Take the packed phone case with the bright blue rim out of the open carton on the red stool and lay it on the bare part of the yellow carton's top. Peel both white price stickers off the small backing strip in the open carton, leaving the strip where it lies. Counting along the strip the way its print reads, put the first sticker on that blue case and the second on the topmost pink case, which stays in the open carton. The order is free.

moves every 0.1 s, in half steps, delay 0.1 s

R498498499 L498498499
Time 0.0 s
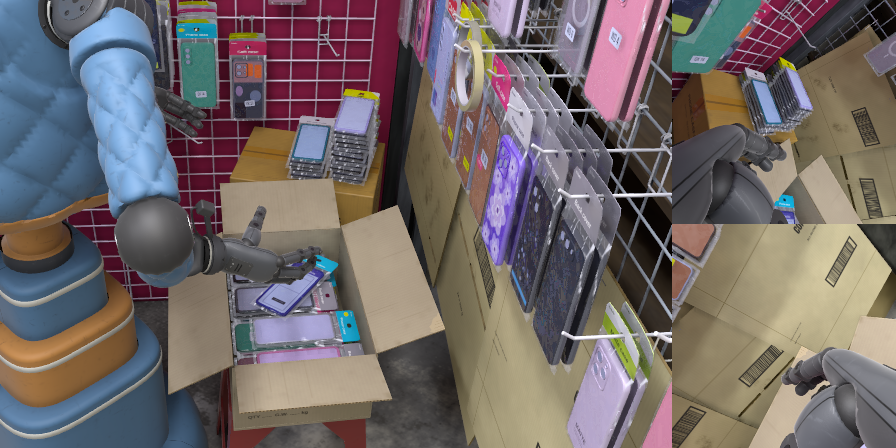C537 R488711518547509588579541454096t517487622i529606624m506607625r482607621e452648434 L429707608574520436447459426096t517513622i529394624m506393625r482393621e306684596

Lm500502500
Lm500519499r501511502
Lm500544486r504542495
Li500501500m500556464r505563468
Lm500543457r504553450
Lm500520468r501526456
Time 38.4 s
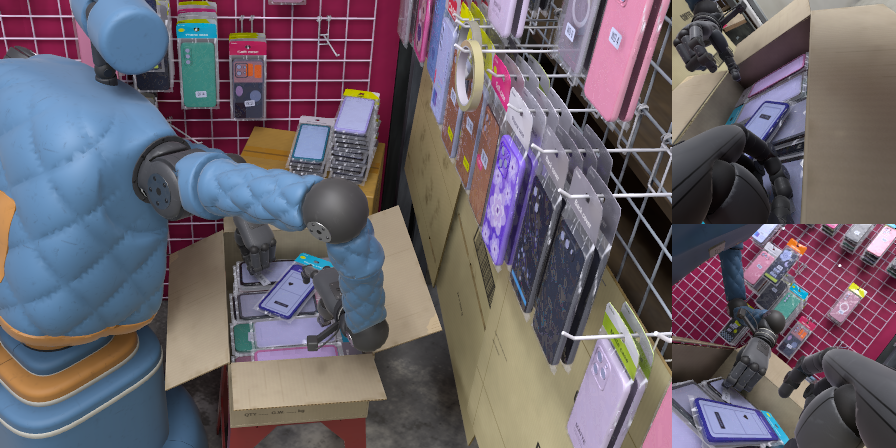C537 R502759533478579557470439573037t517508618i527581615m506544575r487540567e506665473 L468783580502600497441504581000t517461607i524450609m506456571r487460563e394744648

R479484517519482505500t500510490i499491494 L497470503m500500499
R478484519521482506500t500509494i500497498 L501446498
R477484519519480505500t500502498i500496499 L501430496499500498500
R477486517518478503500t500503499i500499499 L500424506495496495500
R479488517518476503500t500503499i499495499m500500499r500500499 L497428518489490493500
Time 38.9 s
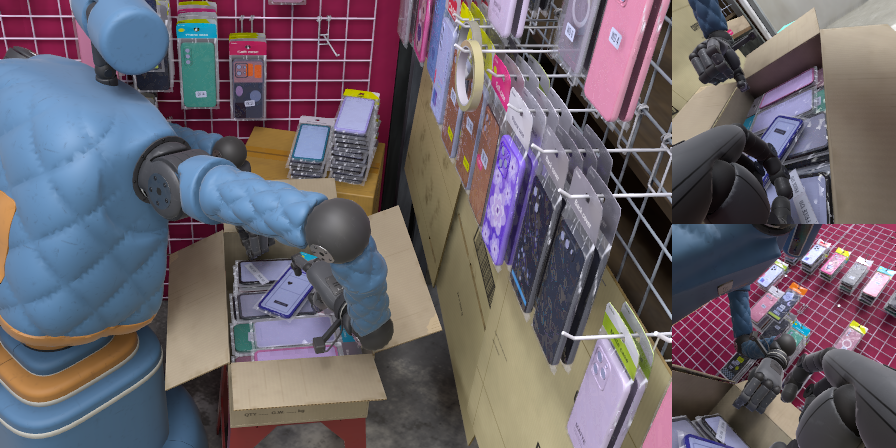C537 R497755538464568565462426556023t517519608i526573609m506544575r487540567e507672472 L469770580504600496441506580000t517461607i524450609m506456571r487460563e397741650

R479492517516476502500t500501500i500499500m500500501r500501500 L491446535485484488500
R479494515514476502500t500502500i500497500m500500499 L488464546481480485500
R479492515515474500500t500508499i499493498m500500497r500500498 L484472552480480482500
R482494514513474499500t500501500i500501500m500500501r500499500 L482474551480480482500
R484496514509474498500i500503501m500500501r500500501 L483476549480478482500
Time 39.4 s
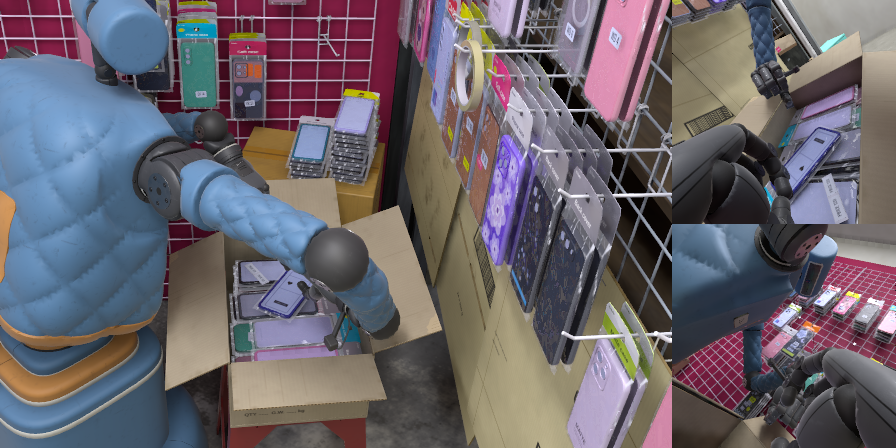C537 R491754543448557563452419534014t517525607i526566607m506544573r487540566e508683470 L466758591519596481431526567000t517461607i524450609m506456571r487460563e385743658

R486498515509472496500t500496501m500500502 L485476550480478482500
R488500513507472496500 L483474549480480482500
R491500512505474495500 L483474549479480484500
R493500513506474493500 L483474549479480484500
R492500514504472491500 L483476547480480482500
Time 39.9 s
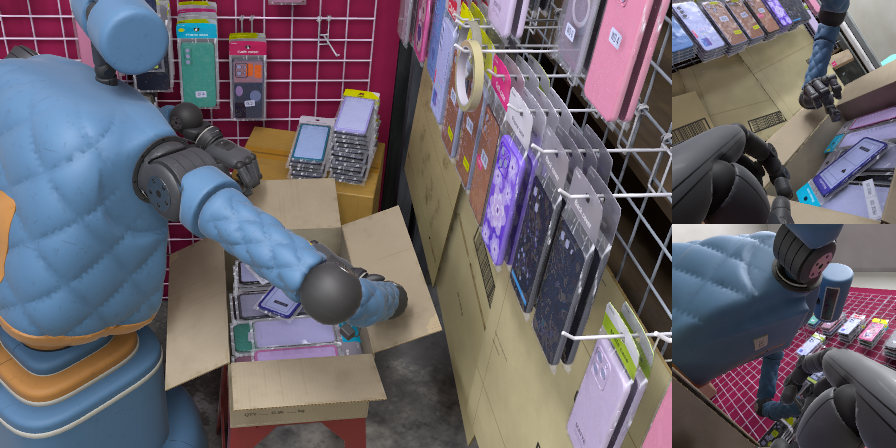C537 R488754546435555552443419514019t517522608i526571609m506544575r487541567e507699469 L463751604539587469425550544000t517461607i524450609m506456571r487460563e363747661

R496500515503472490500 L485476548480478482500
R500502515501474490500 L485474548478478482500
R502502515499474487500 L483476547478478482500
R502502515499474487500 L483476547480480482500
R505502514499476487500 L484476545482480483500
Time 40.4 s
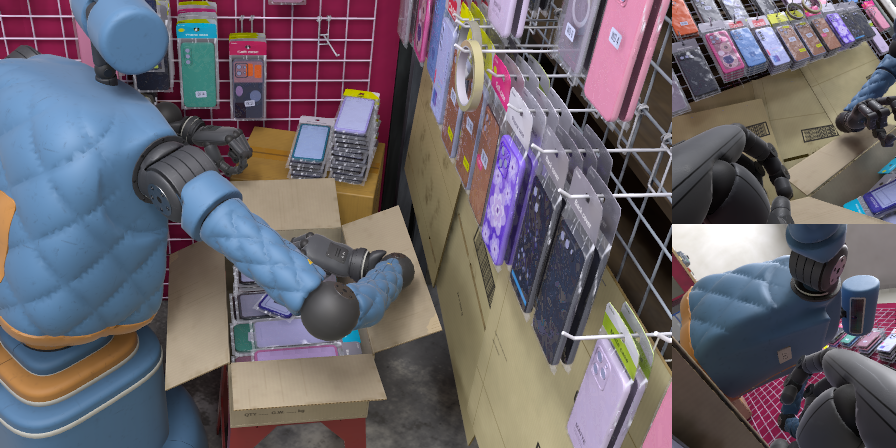C537 R488755550429562534433426496019t517522608i526571609m506544575r487541567e507714476 L460744618560571463429568517000t517461607i524450609m506456571r487460563e345749659

R507500514500476485500 L486478544481480485500
R505500512499480487500 L489482532485484488500
R504500509498486491500 L492486523490490491500
L495492511
L498498501499498498500
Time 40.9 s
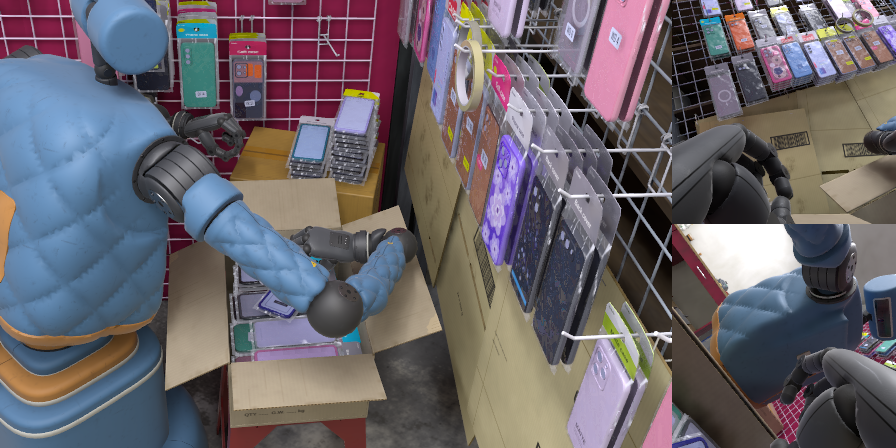C537 R490757553431569521428433484019t517522608i526571609m506544575r487541567e509722485 L458739627572558463437577497000t517461607i524450609m506456571r487460563e334749656

L499498498
hold
hold
hold
hold
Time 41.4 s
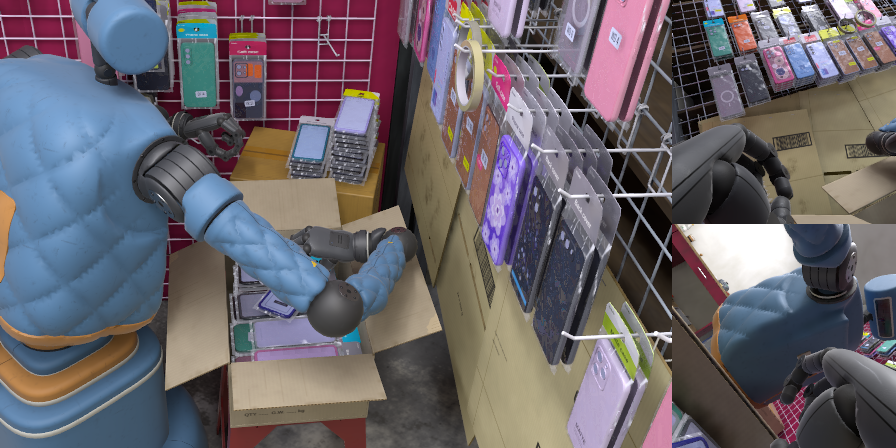C537 R490757553431569521428433484019t517522608i526571609m506544575r487541567e509722485 L458739627573558463437578497000t517461607i524450609m506456571r487460563e334749656

hold
hold
hold
hold
hold
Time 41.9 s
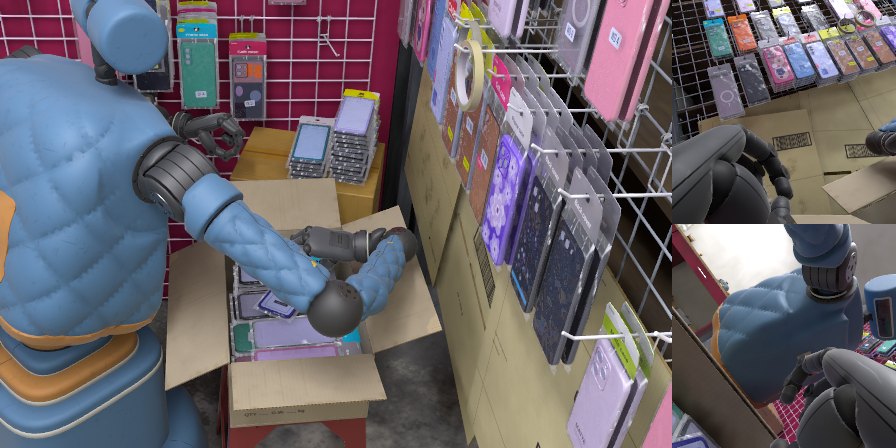C537 R490757553431569521428433484019t517522608i526571609m506544575r487541567e509722485 L458739627573558463437578497000t517461607i524450609m506456571r487460563e334749656

hold
hold
hold
hold
hold
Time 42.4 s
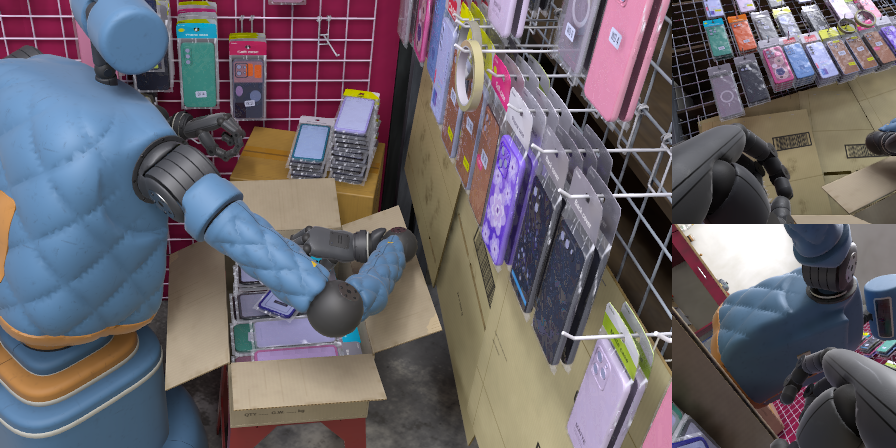C537 R490757553431569521428433484019t517522608i526571609m506544575r487541567e509722485 L458739627573558463437578497000t517461607i524450609m506456571r487460563e334749656

R495498503502496499500
R487500509505494497500
R481500516507490498500e507508522
R475502523509486496500e509508529
R470502527512484495500e509514536
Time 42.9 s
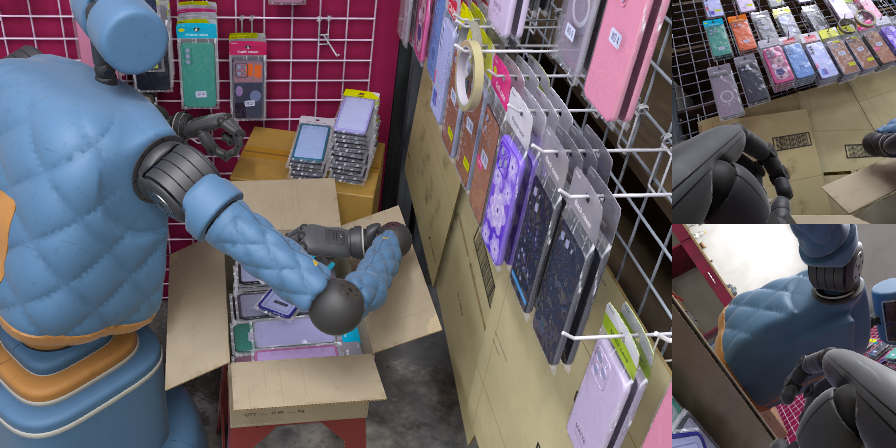C537 R487757555431569519428434477019t517522608i526571609m506544575r487541567e510723487 L458739627573558463437578497000t517461607i524450609m506456571r487460563e334749656

R463502532514480493500e510516542
R457500536517476492500e512514551
R453498539519472491500e514512557
R449498538521468489500e516508564
R447498538524464488500e516502572
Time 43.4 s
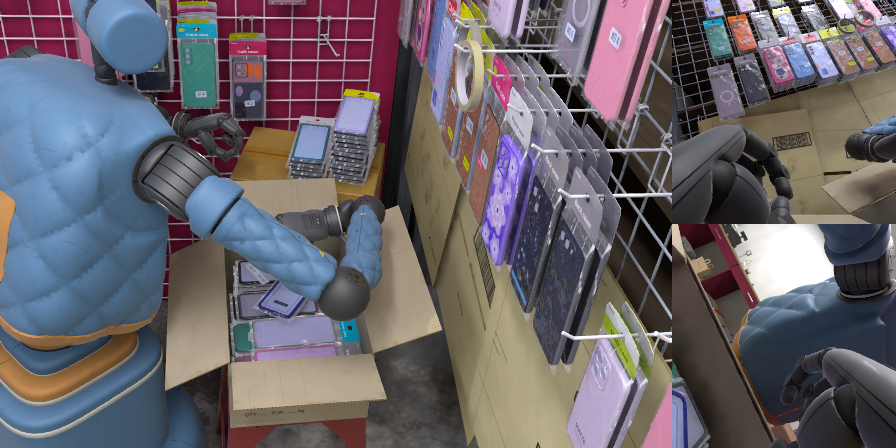C537 R476758565432572514432445451019t517522608i526571609m506544575r487541567e513726499 L458739627573558463437578497000t517461607i524450609m506456571r487460563e334749656

R445496537524460486500e517496579
R446494533525458484500e516488583
R449494528526454480500e515478585
R453496523526452478500e514470588
R458498518525452477500e512462588
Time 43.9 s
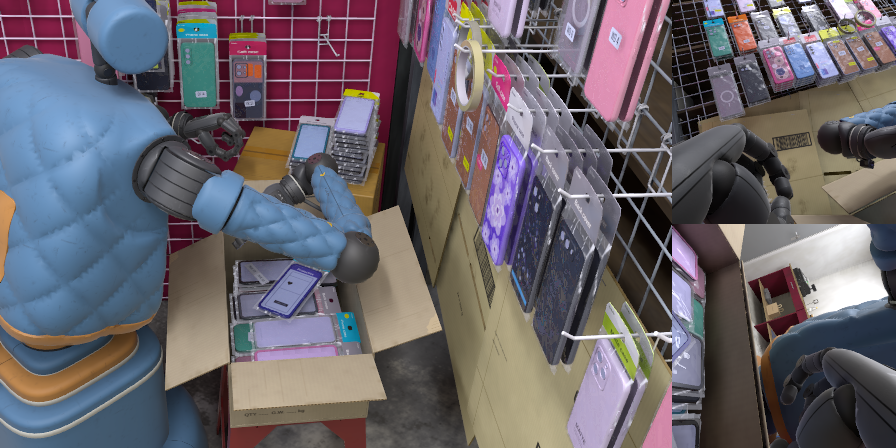C537 R462758574440580505454471416019t517522608i526571609m506544575r487541567e518723520 L457739627573558463437578497000t517461607i524450609m506456571r487460563e334749656

R466498512523450477500e506452586
R476500506521448476500e503444583
R485502500519450474500e500440579
R497502497517452474500e496436571
R505502495515452475500e492430564
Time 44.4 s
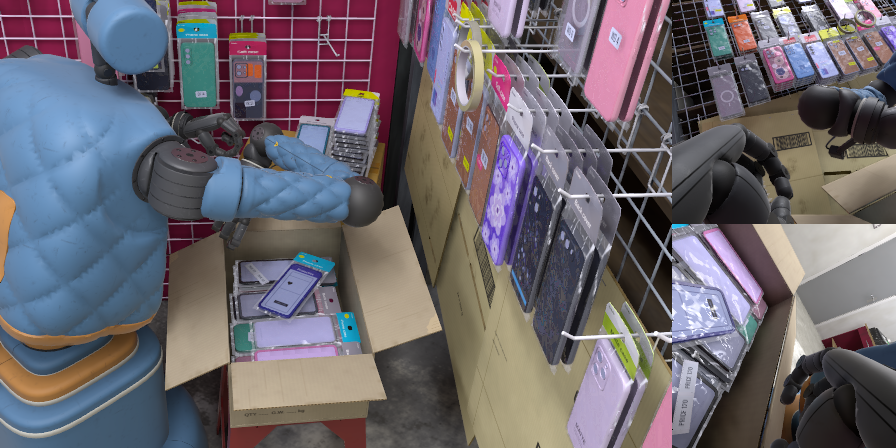C537 R456760576460592498497497400019t517522608i526571609m506544575r487541567e519709544 L457739627573558463437578497000t517461607i524450609m506456571r487460563e334750656

R512500493513454474500e487430559
R520500493509458473500e484432552
R527498493507462475500e482434545
R531496492504466476500e482438537
R531494492501470480500e482444530
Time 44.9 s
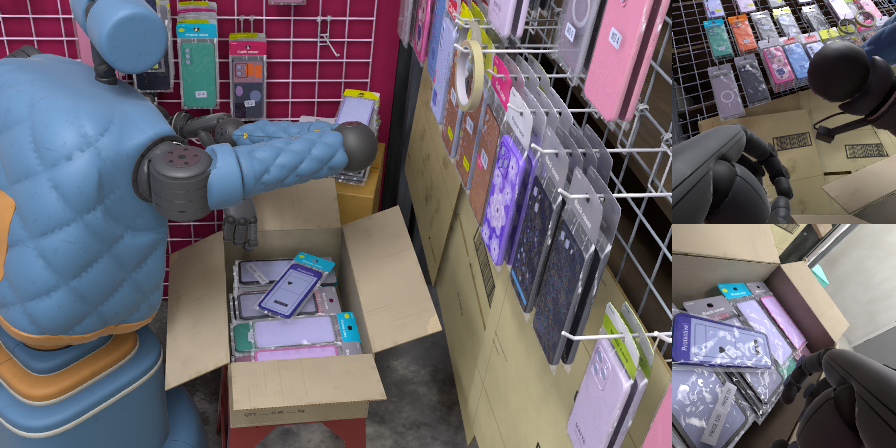C537 R462761575485599496538502407019t517522608i526571609m506544575r487541567e516690559 L457739627573558463437578497000t517461607i524450609m506456571r487460563e334749656

R529492493501474482500e481452526 L499496498
R527492493500478484500e482458520
R524492494500482485500e486466515
R518492496501488490500e489476510
R511494497500492494500e495486505
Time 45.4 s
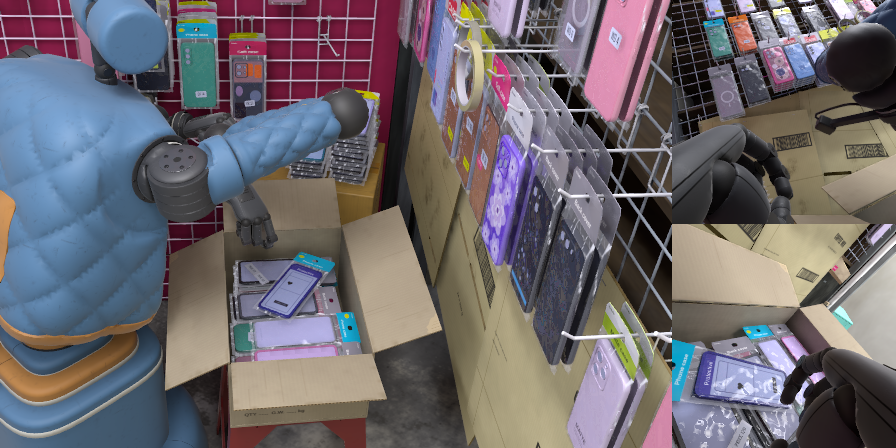C537 R471759573502600494557494418019t517522608i526571609m506544575r487541567e511677566 L457739627573557463437578497000t517461607i524450609m506456571r487460563e334749656

R505496497e498494501
hold
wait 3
R501498498
hold
R501498496
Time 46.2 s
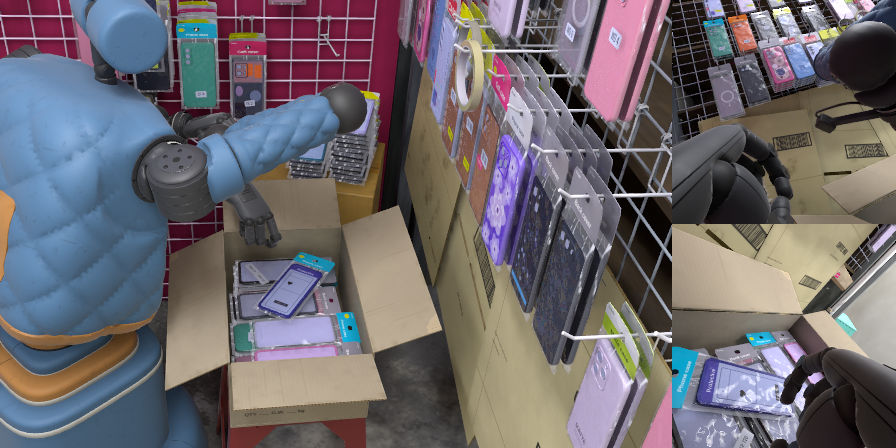C537 R472759573504600494559493419019t517522608i526571609m506544575r487541567e510674566 L457739627573558463437578497000t517461607i524450609m506456571r487460563e334749656

R501498498
hold
hold
R501518496502500501500
R502540492504500501500
R503556490505500503500
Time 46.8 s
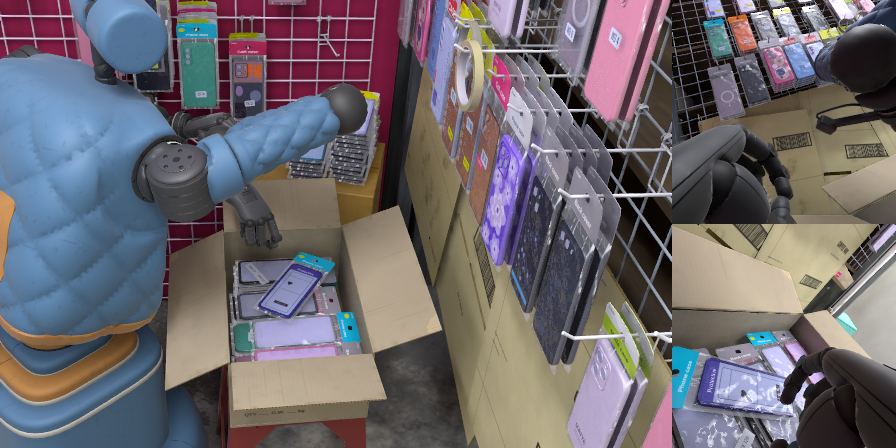C537 R472761573503600495559494419019t517522608i526571609m506544575r487541567e510676566 L457739627573557463437578497000t517461607i524450609m506456571r487460563e334749656

R502564492507502504500
R502562492506502502500
R502550494504500501500
R501538498
R501528498
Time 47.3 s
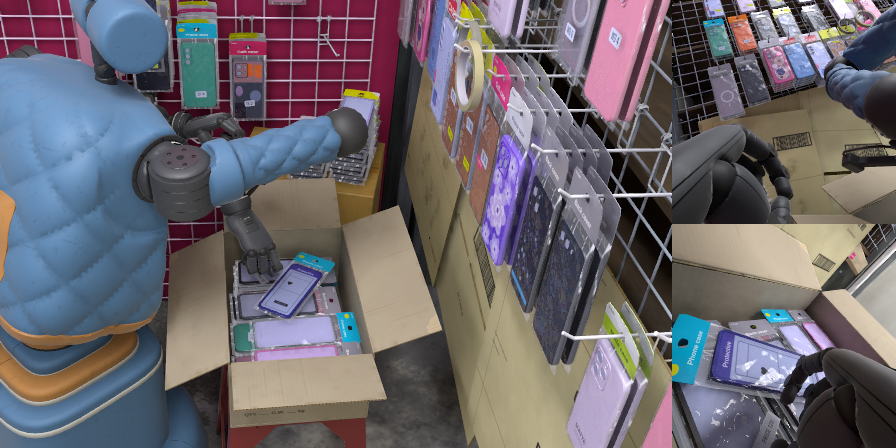C537 R473778571501600499558499419019t517522608i526571609m506544575r487541567e511689567 L457739627573558463437578497000t517461607i524450609m506456571r487460563e334749656

R499514498
hold
hold
hold
R498502499
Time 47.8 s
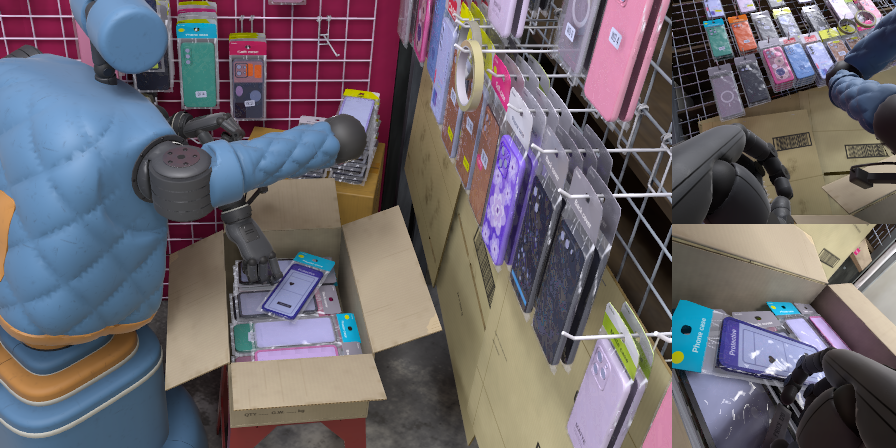C537 R473781571501600499558499419019t517522608i526571609m506544575r487541567e511691567 L457739627573558463437578497000t517461607i524450609m506456571r487460563e334749656

R498504499
R498504499
R499502498
R499504498
hold
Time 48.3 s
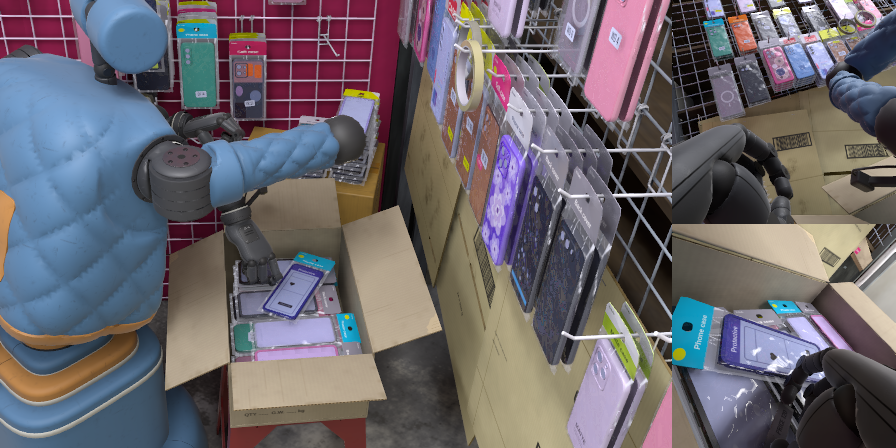C537 R473782571501600499558499419019t517522607i526571609m506544575r487541567e511691567 L457739627573557463437578497000t517461607i524450609m506456571r487460563e334749656

R501504498
hold
hold
R499502498501500502500
R499504498503500503500t500499501
R499504498505500503500
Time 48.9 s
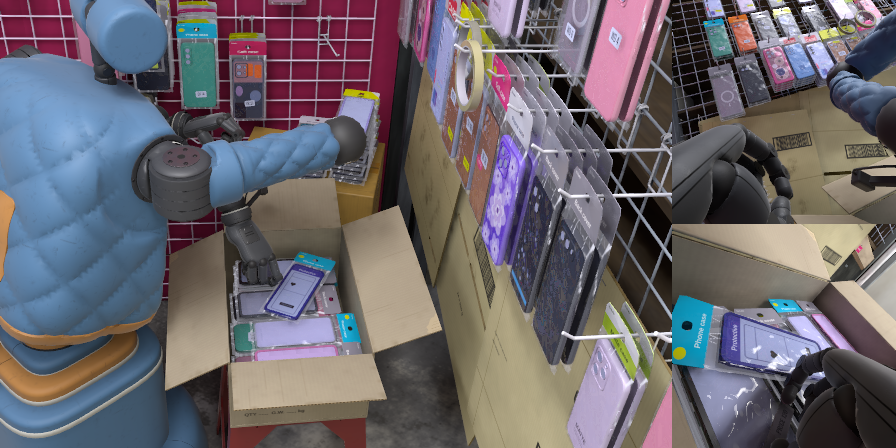C537 R473783571500600500558500419019t517522607i526571609m506544575r487541567e511692567 L457739627573558463437578497000t517461607i524450609m506456571r487460563e334749656

R501504498505500503500
R501504498i500501501
hold
hold
Rt500505500i500496501
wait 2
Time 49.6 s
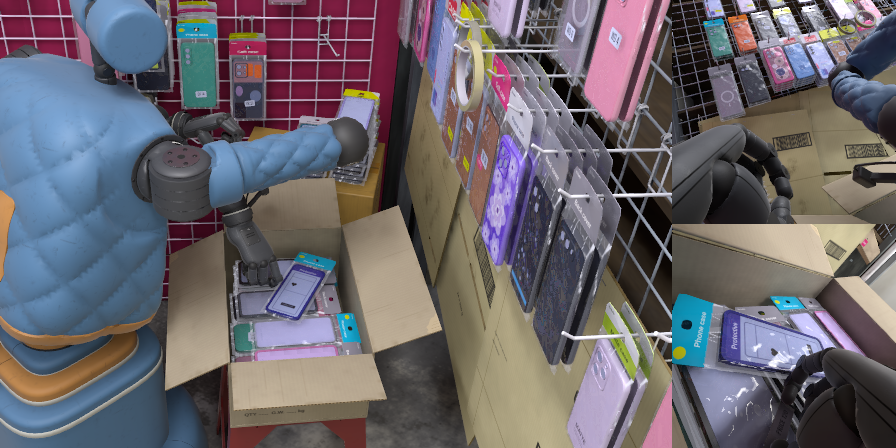C537 R473783571499600503558503419019t517522607i526570608m506544575r487541567e512691565 L457739627573558463437578497000t517461607i524450609m506456571r487460563e334749656

Ri500496501
Rt500497501
Ri500496501
Ri500496501
Ri500496501
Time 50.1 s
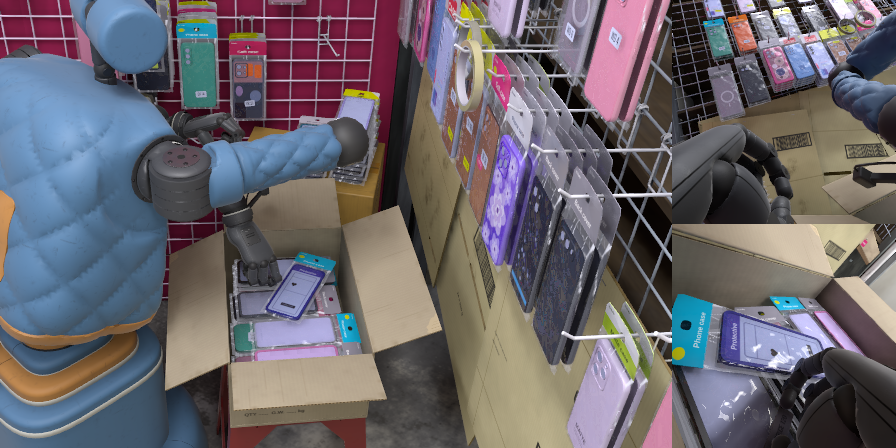C537 R473783571499600503558503419013t517524607i526564608m506544575r487541567e512691565 L457739627573558463437578497000t517461607i524450609m506456571r487460563e334749656

Rt500499500i500496500
Ri500496500
Rt500502500i500499500r500500499
Rm500500498r500500498
Rm500500497r500500497
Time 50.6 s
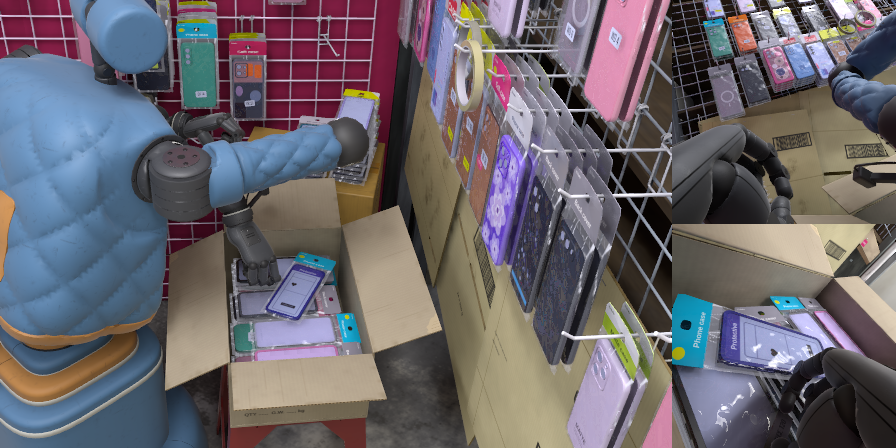C537 R473783571499600503558503419012t517523607i525561608m506544575r487541567e512691565 L457739627573558463437578497000t517461607i524450609m506456571r487460563e334749656

Rt500501500
Ri500499500m500500498r500500498
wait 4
R498502499
R498502499498500499500
R498502499496500499500e493500511
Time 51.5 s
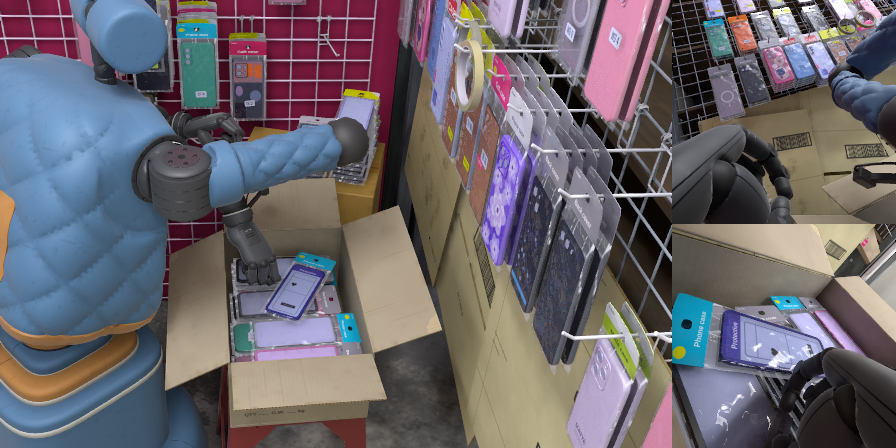C537 R473783571499600503558503419011t517525607i525561608m506544571r487541563e512691565 L457739627573558463437578497000t517461607i524450609m506456571r487460563e334749656

hold
R499502498498500499500
hold
R498502499497500497500
hold
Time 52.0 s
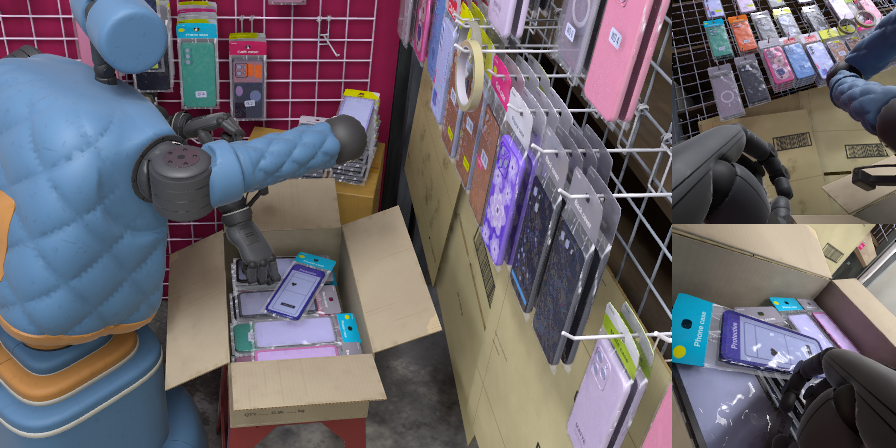C537 R473783571501600500558500419011t517525606i525561608m506544571r487541563e511691567 L457739627573558463437578497000t517461607i524450609m506456571r487460563e334749656

hold
R501500498498500499500
R501500498496500499500
R499502498497500497500t500500501
R499502498
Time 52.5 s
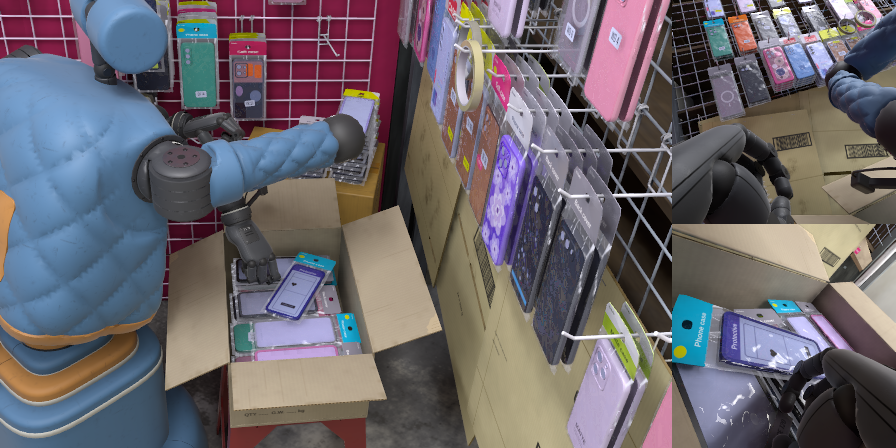C537 R473783571501600499558498419010t517525606i525561608m506544571r487541563e510691568 L457739627573557463437578497000t517461607i524450609m506456571r487460563e334749656

R499500498496500499500
Rt500500501
R499502498499500498500i500499500
R499502498499500498500
hold
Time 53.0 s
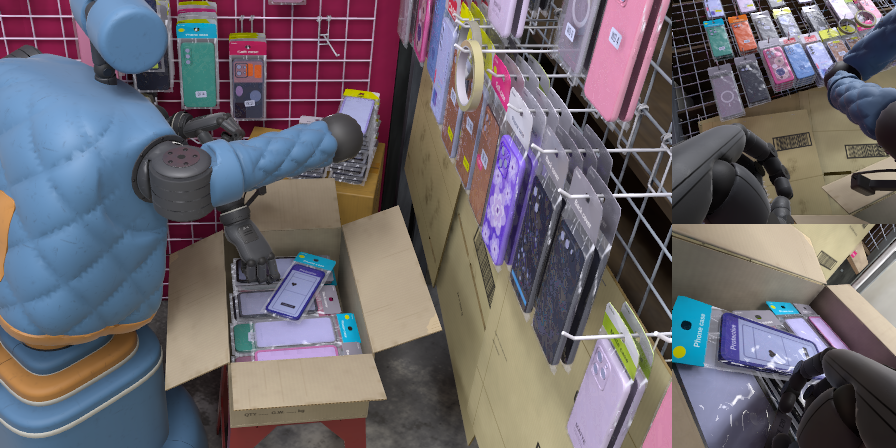C537 R473783571503600497558496419010t518526607i525561609m506544571r487541563e509691569 L457739627573558463437578497000t517461607i524450609m506456571r487460563e334749656

R501502498498500499500t500500501
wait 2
R501502498498500499500
R499502498496500499500
R499502498497500497500
hold
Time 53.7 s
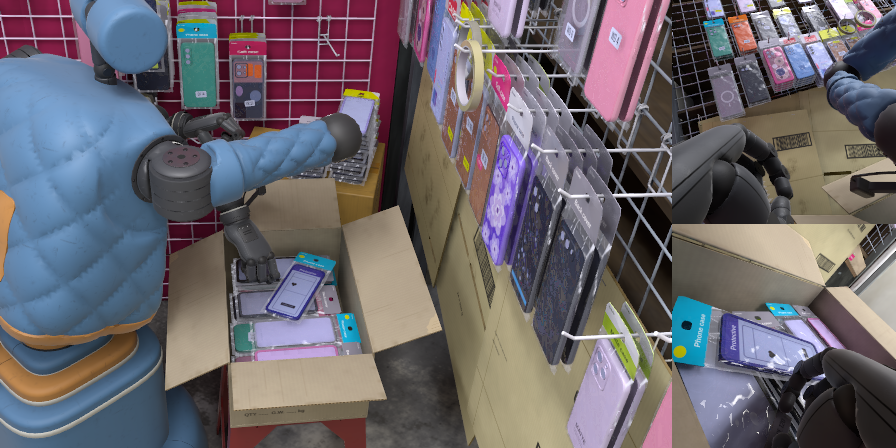C537 R473783571504600496558494419010t518526607i525561609m506544571r487541563e509692570 L457739627573558463437578497000t517461607i524450609m506456571r487460563e334749656

R501502498496500499500
R501502498496500499500e501518496
R499502498497500497500e504524493
Re503522495
R501502498497500497500t500500501i500498500
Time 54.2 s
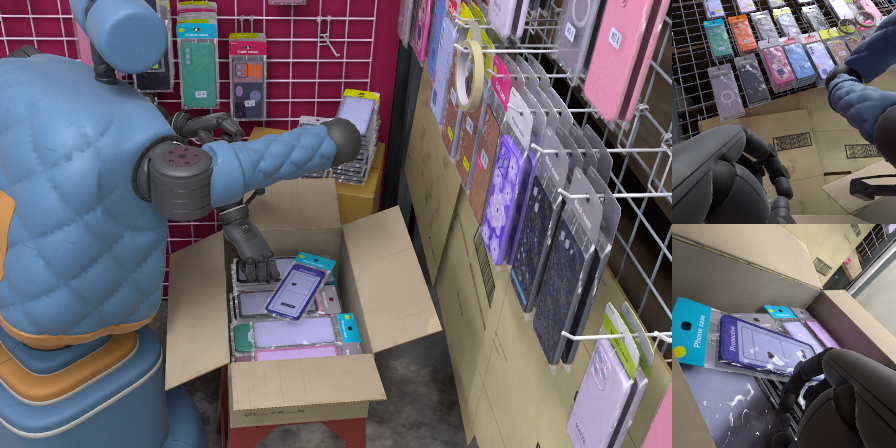C537 R473783571505600493558492419009t518527606i525560609m506544571r487541563e509694569 L457739627573558463437578497000t517461607i524450609m506456571r487460563e334749656

hold
hold
R499502498497500497500t500500501i500499500
Rt500501501
R501500498496500499500
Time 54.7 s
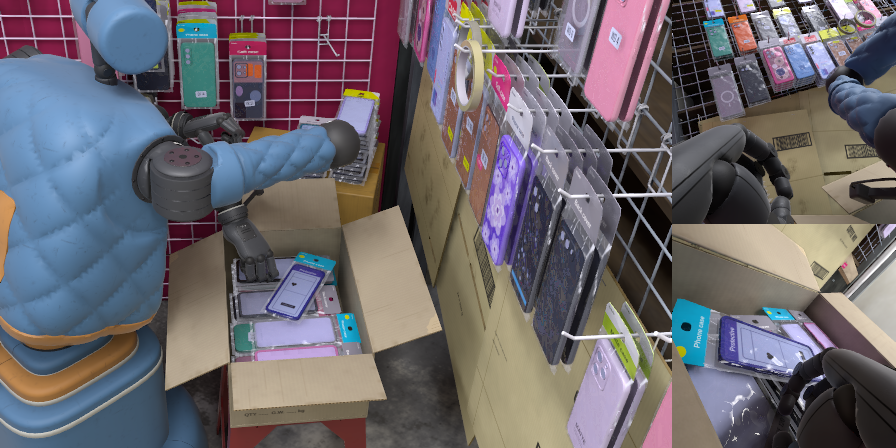C537 R473782571507599491558489419006t518528606i525558609m506544571r487541563e508696570 L457739627573558463437578497000t517461607i524450609m506456571r487460563e334750656

R501500498496500499500i500499500
R501502498497500497500
Rt500500501i500499500
Ri500499500
Rt500500501
R501498498500500500500t500500501i500499500
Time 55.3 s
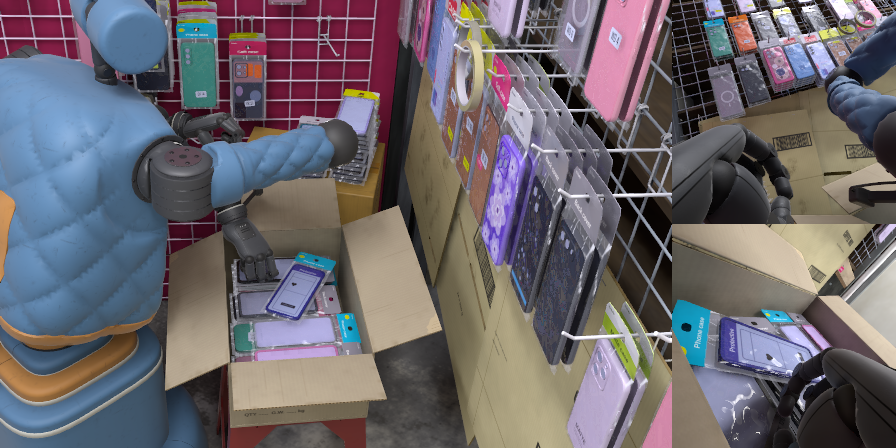C537 R473782571508599490558487419004t518529606i525557609m506544571r487541563e508696571 L457739627573557463437578497000t517461607i524450609m506456571r487460563e334750656

Rt500500501i500499500
hold
Rt500501500i500499499
hold
Ri500499500
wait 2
R498502499498500499500t500501501i500499500
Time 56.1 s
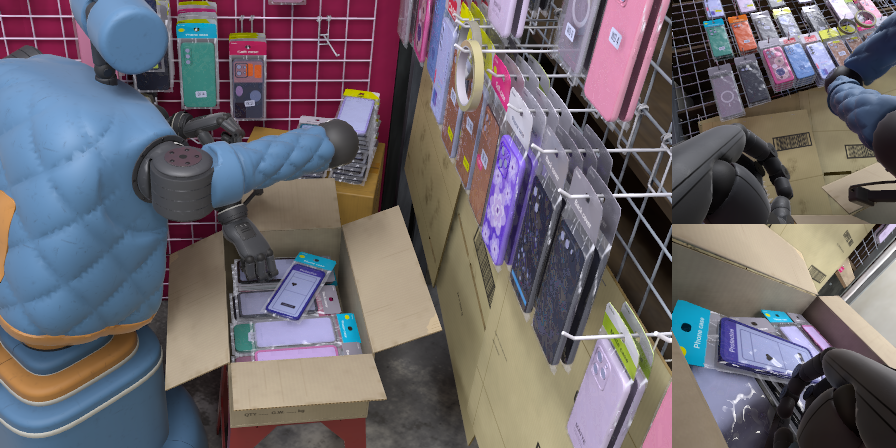C537 R473782571508599490558487420002t518531606i525555608m506544571r487541563e508696571 L457739627573558463437578497000t517461607i524450609m506456571r487460563e334750656

hold
R499502498498500499500i500499500
Rt499500501i500499500
R499502498498500499500t499500501i500499500
Rt499500501i500499500
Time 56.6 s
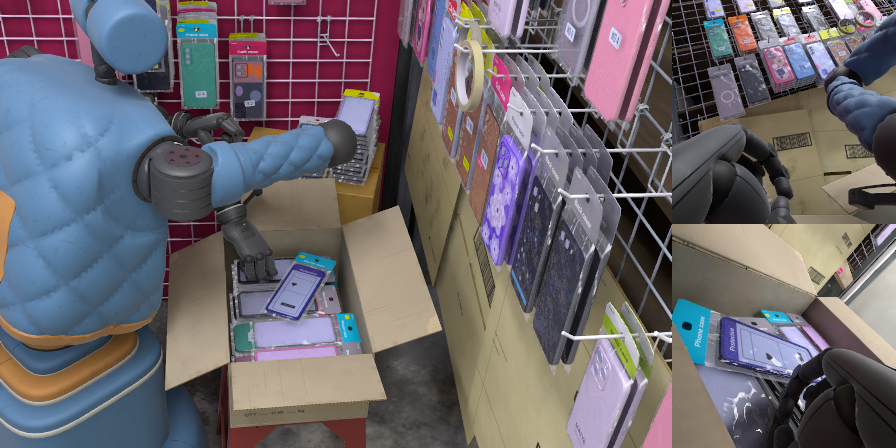C537 R473782571509599488558485420000t518533606i525554608m506544571r487541563e507696571 L457739627573557463437578497000t517461607i524450609m506456571r487460563e334750656

Rt500500501i500499500
Rt500500501i500499500
Ri500499500
R501496498501500502500t500500501i500499500
R501492498505500503500i500499500
Rt500501501i500499500
R498496499502500501500i500499500
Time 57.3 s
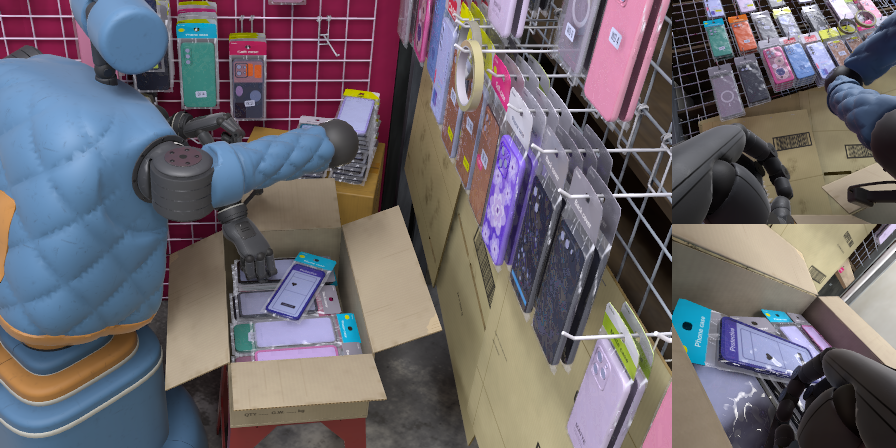C537 R473782571507599490558487420000t518533607i524552608m506544571r487541563e508695570 L457739627573558463437578497000t517461607i524450609m506456571r487460563e334750656

Rt499503501i500499501m500500504r500500503
Rt499505500
R501498498502500501500t499500500i501507500m500500503
R501498498507500506500t500493500i501512500
R501498498514500510500t500487501i502517500
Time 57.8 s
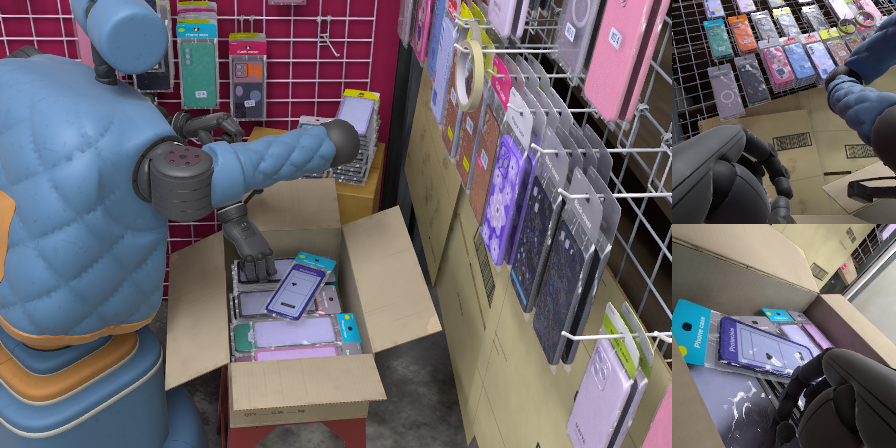C537 R473782571506599492558490419000t517536607i525554609m506544575r487541566e508695570 L457739627573558463437578497000t517461607i524450609m506456571r487460563e334750655

R501498498514500510500t500487500i501513500
R501498498510500509500
R499498498507502504500
R501498498i500501500
R500500500500500500500
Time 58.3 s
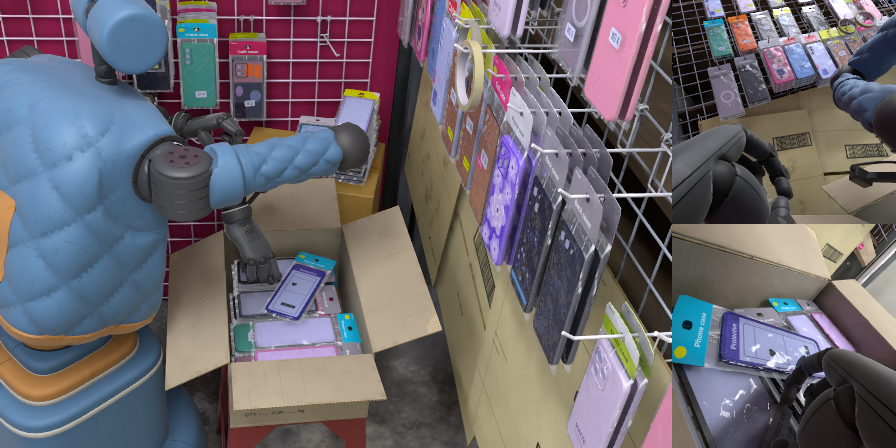C537 R473782572499600502558502418017t517522607i526570609m506544575r487541566e513693564 L457739627573558463437578497000t517461607i524450609m506456571r487460563e334750656

hold
R499498498
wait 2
R501500498
R501500496
R501502496
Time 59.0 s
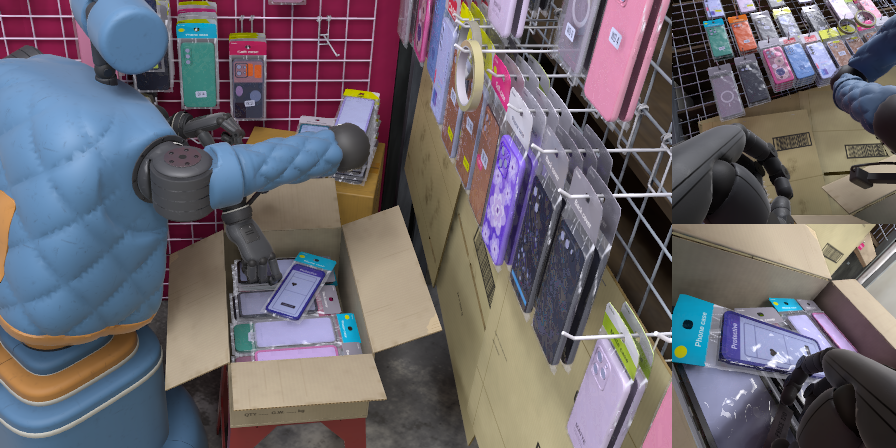C537 R473782571499600501558501419018t517522607i526570609m506544575r487541566e513694564 L457739627573558463437578497000t517461607i524450609m506456571r487460563e334750656

R499504496
R499506498
R499508498
R498510499i500501501
R500512500
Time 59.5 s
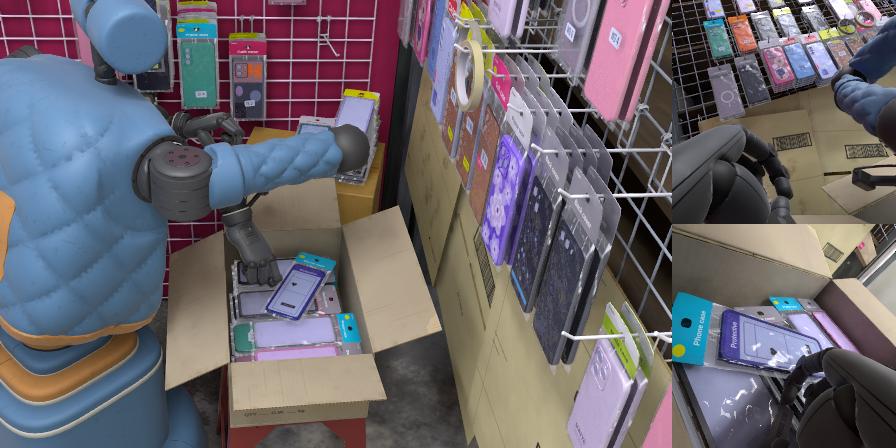C537 R473783571500600501558501419018t517523606i526570608m506544575r487541566e513694564 L457739627573557463437578497000t517461607i524450609m506456571r487460563e334749656

hold
Rt501501501i500499501
Rt501503500i500497500m500500498r500500498
Rt501506499i500495499m500500497r500500497
R499510498t501506500i500495500
Rt501504501i500497500m500500497r500500497
Rt500501502i500499501m500500497r500500497
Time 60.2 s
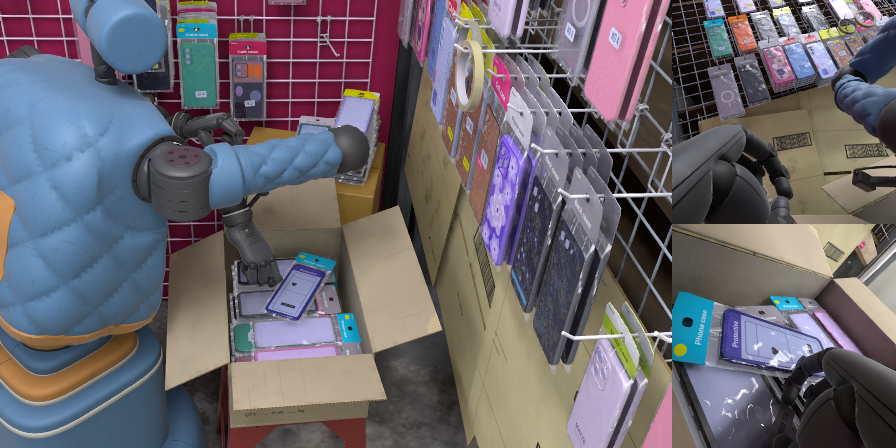C537 R473784571500600502558502419013t518526605i526567607m506544572r487541564e513695564 L457739627573558463437578497000t517461607i524450609m506456571r487460563e334749656

Rm500500497
Rt499496502i500502502m500500497r500501498
Rt499497502i500501502m500500499r500500501
Rt500498502m500500501
Rt500500502i500500502m500500501r500500501
hold
